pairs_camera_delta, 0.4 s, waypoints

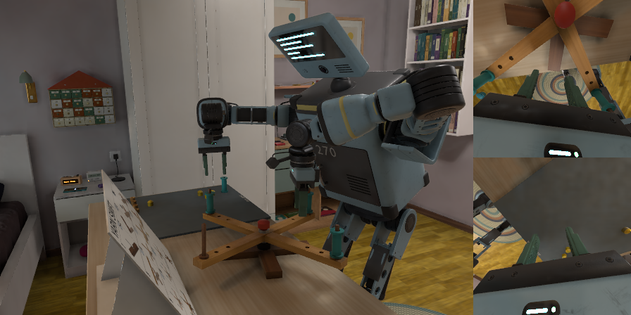R -76 50 1258, 4 97 23, -99 7 -9, 52. L 175 138 965, 1 98 22, -1 -22 98, 52. Base. Camera 482, -3 -98 -22

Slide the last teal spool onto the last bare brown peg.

R: position x=+8 y=-6 z=+104 rotation rx=+0.5 ry=-0.1 rz=+0.2 | L: position x=-2 y=-2 z=+75 rotation rx=-1.5 ry=-33.4 rz=-6.6 | base forward=+0 left=+0 turn_left=+0.0
